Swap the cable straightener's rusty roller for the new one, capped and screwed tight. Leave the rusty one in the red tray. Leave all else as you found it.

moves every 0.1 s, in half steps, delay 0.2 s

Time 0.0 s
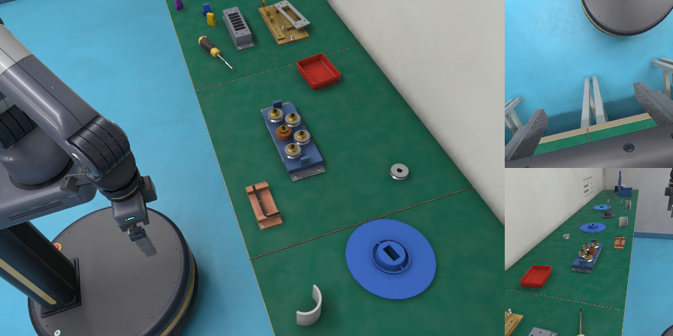C552 R429672350500600499470501595110e374565392

hold
B502497500
B507489500
B514478500
B520468500
B526460499
B530453499
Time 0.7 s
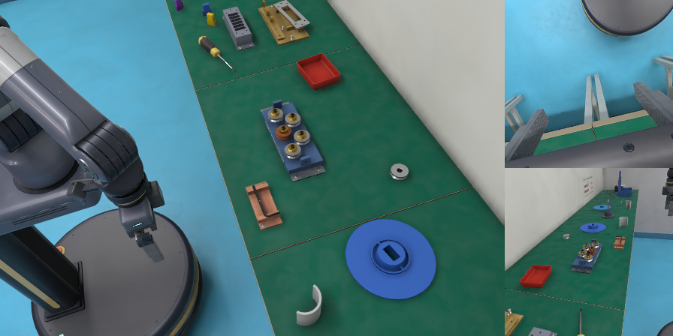C552 R434672345500600499470501595110e378565389

B533449499
B534446500
B534447500
B532451499
B529455499
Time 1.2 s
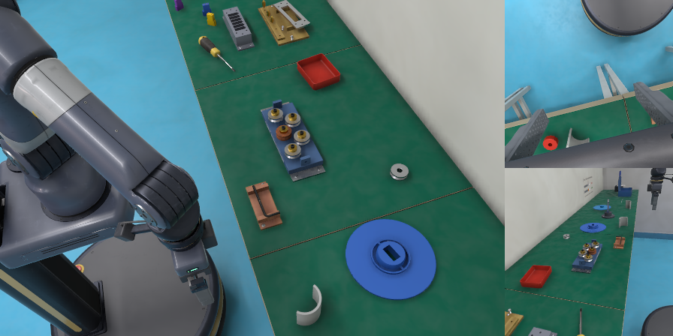C552 R459672324500600499470501595110e401565369

R498498502 B525461500
B519470500
B513480500
B505491500
hold
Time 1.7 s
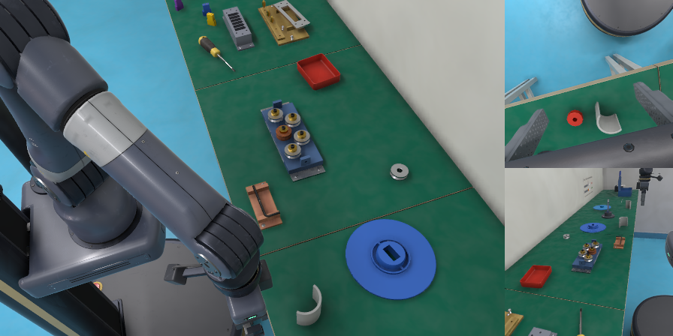C552 R478672307500600500470500596110e422565352

hold
hold
hold
R502500518500510500460
R504502543500524500460
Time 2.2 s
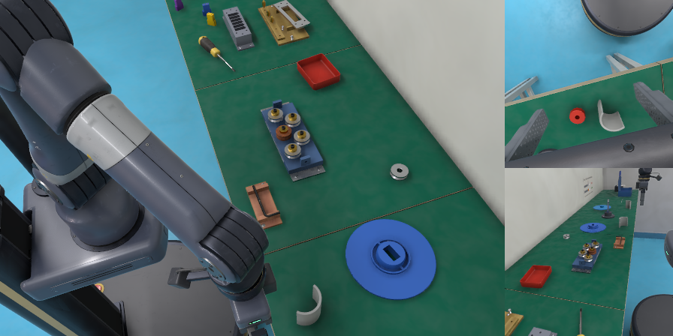C552 R479672307500600499470500596110e424565350

R510502577500544500460
R513504605500560500460
R518506620500570500460
R517506626502574500460
R517506630502576500460
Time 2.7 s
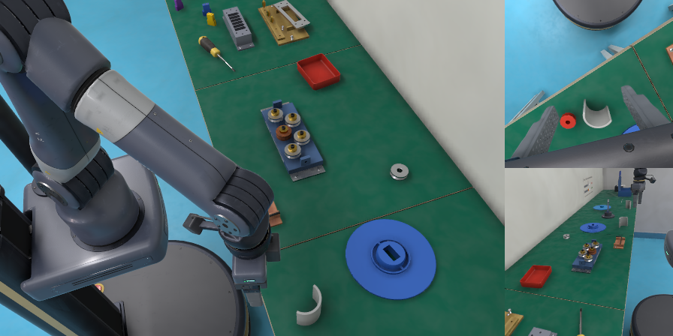C552 R482673325500600499507501600077e423563356

R517506628502576500460
R519506628502576500464
R519506628502576500500
R519506628502576500500
R518508624502574500500
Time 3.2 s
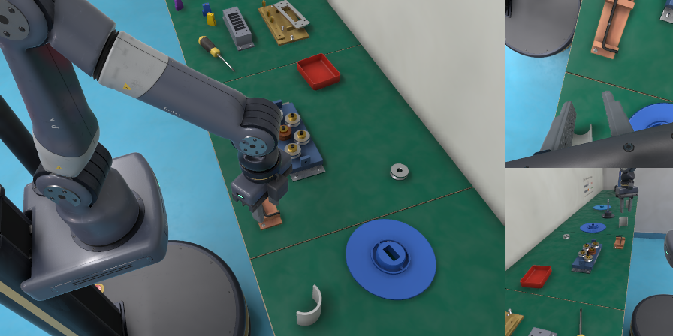C552 R487675360500600499571501571032e422562366

R518514622500574500500
R518518618500574500500
R518522616502574500500
R517524612502572500500
R517524612502572500500
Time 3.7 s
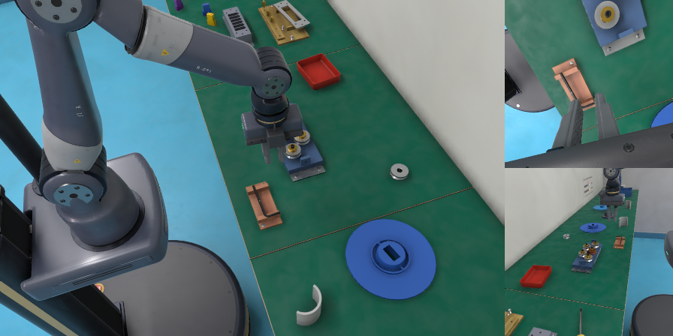C552 R492678393500600499600501509019e429564377

R517524610500570498500
R515524606500568500500
R514522598502564500500
R512516573502548500500
R506510547502532500500
